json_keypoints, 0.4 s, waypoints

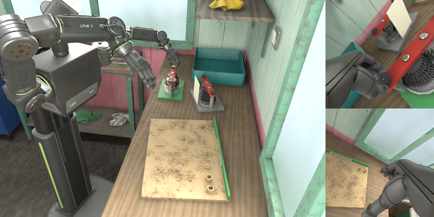R 425 9 416, 0 0 -100, 100 0 0, 81, tips 13 -10 103, 18 89 104, 3 90 105, -11 90 102, -24 88 86. L 215 718 126, 1 0 -100, -99 -12 -1, 18, tips 10 -23 104, 22 -55 106, 4 -52 105, -9 -36 47, -18 -35 43. Base. Camera 878 -688 883, -38 72 -57, 88 47 0
{"right": {"points": [425.3, 9.3, 536.1, 374.6, 8.9, 416.3, 475.2, 8.9, 416.0], "thumb": [12.5, -10.4, 103.3], "index": [17.8, 89.0, 104.3], "middle": [3.3, 89.6, 105.3], "ring": [-10.5, 89.9, 102.2], "little": [-23.7, 87.8, 85.8]}, "left": {"points": [214.1, 717.6, 246.1, 196.3, 715.5, 126.0, 233.6, 720.1, 126.2], "thumb": [10.0, -23.3, 103.9], "index": [21.6, -54.8, 105.5], "middle": [4.2, -52.1, 104.9], "ring": [-8.9, -35.7, 47.2], "little": [-18.3, -34.7, 42.5]}, "base": [0.0, 0.0, 0.000]}

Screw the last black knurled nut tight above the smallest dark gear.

{"right": {"points": [424.6, 8.0, 536.3, 374.0, 7.8, 416.5, 474.6, 7.7, 416.2]}, "left": {"points": [213.5, 715.8, 246.0, 201.9, 715.4, 126.1, 224.7, 715.3, 126.0], "thumb": [16.1, -49.2, 94.0], "index": [17.3, -35.0, 97.5], "middle": [4.4, -40.6, 99.9], "ring": [-9.1, -35.9, 47.2], "little": [-17.7, -33.9, 43.2]}}
